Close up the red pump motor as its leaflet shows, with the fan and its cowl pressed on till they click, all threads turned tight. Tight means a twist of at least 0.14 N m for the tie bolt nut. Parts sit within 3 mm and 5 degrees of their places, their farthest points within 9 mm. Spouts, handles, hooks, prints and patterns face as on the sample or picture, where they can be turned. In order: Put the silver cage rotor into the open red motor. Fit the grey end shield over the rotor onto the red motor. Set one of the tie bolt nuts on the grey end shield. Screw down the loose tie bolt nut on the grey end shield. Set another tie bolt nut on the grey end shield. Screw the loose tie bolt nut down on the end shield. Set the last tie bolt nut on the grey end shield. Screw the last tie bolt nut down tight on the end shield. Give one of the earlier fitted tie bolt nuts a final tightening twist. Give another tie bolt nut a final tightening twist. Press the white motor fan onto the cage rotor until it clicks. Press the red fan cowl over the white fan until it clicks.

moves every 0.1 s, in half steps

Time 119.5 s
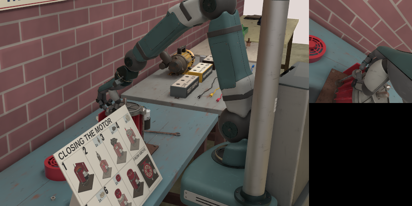C520 R461635591500600500421500561005t519532605i518560607m507544577e542532532

Rt494499500i505502500
Rt490501500i509498500
Rt490502500i509496500
Rt494503500i505496500
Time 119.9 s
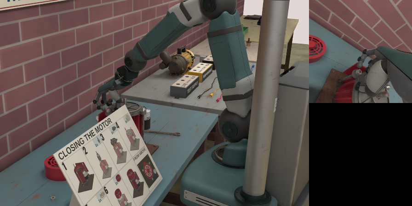C520 R461635591500600500421500561004t509533606i528559608m507544577e542532532

Rt499505500i500495499
Rt504507499i497493498
Rt505507499i496493498
Rt505504499
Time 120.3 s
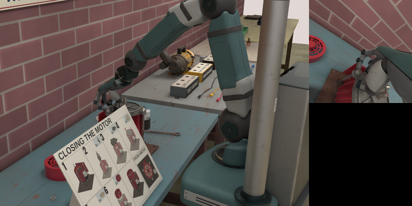C520 R461635591500600501421500561000t509537606i527555608m507544577e542532532

Ri496496498
Rt505503498
Rt506503497i496496497
Rt506504497i496496497
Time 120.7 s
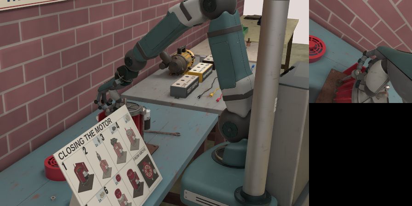C520 R461635591500600500421500561000t512535606i524556608m507544577e542532532

Rt506504497
Rt506504497i497496497
hold
R500502500t504504498
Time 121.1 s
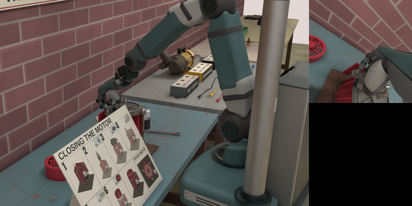C520 R461635591500600500421500561001t517535606i520558608m507544577e542532532

Rt502498500i499502499
Rt501497500i499505500
Rt500497500i500505500
Rt497498500i504502500
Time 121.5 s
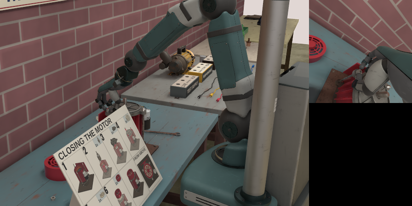C520 R461635591500600500421500561007t518532606i519562608m507544577e542532532

Rt493500500i508499500
Rt490502500i509496500
Rt492503500
Rt497504500i501495499
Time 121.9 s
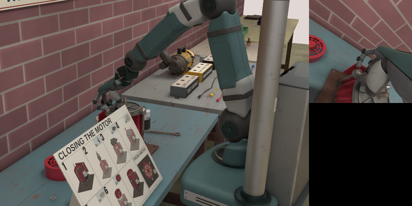C520 R461635591500600500421500561003t508533606i529559608m507544577e542532532

Rt502506499i497494498
Rt505507499i495492498
Rt505505499
Ri497495498
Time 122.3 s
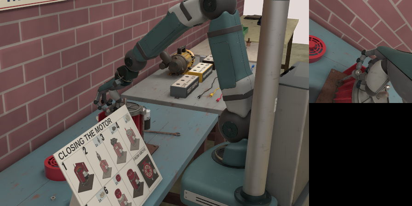C520 R461635591500600501421500561000t509536607i526555608m507544577e542532532

Rt505504498
Ri497496497
hold
hold
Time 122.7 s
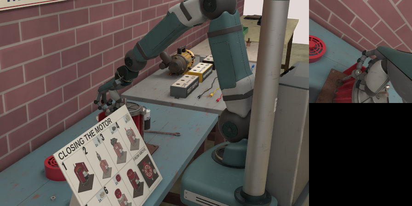C520 R461635591500600500421500561000t511536607i525556608m507544577e542532532

Rt504504498
hold
Rt504504498i497495497
Rt503504498
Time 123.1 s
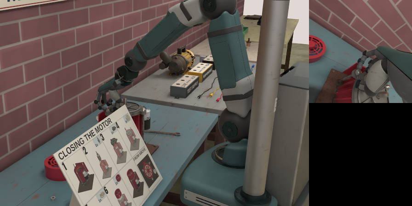C520 R461635591500600500421500561000t512535607i524557608m507544577e542532532

Rt501501498i500499498
Rt498498499i502503499
Ri503504500
Rt500497500i500504500
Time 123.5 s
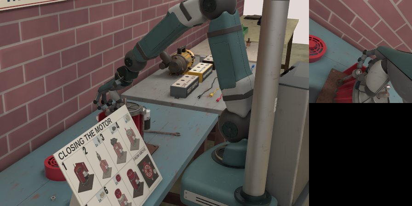C520 R461635591500600500421500561003t511533605i526560608m507544577e542532532

Rt504498500i497503500
Rt507498500i494502500
Rt506499500i494502500
Rt499500500i499501500m500500499
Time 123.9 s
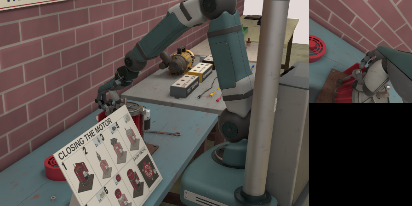C520 R461635591500600500421500561007t517531606i520562608m507544577e542532532

Rt501499501i498502500m499499497
Rt501498501i498502500
Rt502499501i498500500
R500502500502500501500
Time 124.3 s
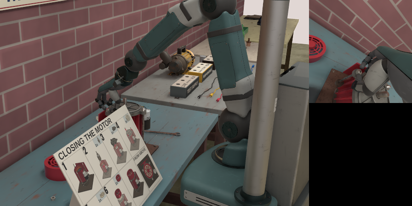C520 R461635591500600501421500561008t517530607i518564608m506543575e542532532

R500502500502500504500
R501502498i499500500
hold
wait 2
Rt500505500i500495500
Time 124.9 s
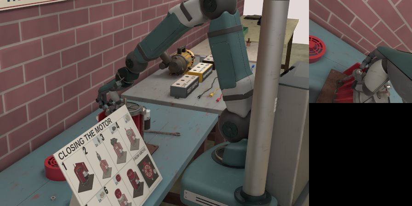C520 R461636591498600502421498562008t517530607i518564608m506543574e542532531

hold
Ri501495500
Rt500498500i500499500
Rt500500498i500498498m500500499
Rt501503497i501496497m500500497
Ri501496498
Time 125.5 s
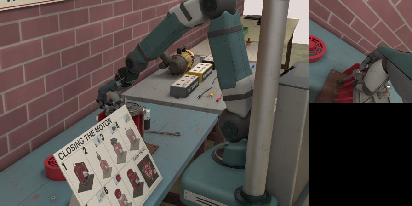C520 R461636591499600502421498562004t517532606i518560608m506543574e542532531

R500500500m500500497
Rt500503499i500496499m500500497
Rm500500497
Rm500500497
Rm500500497
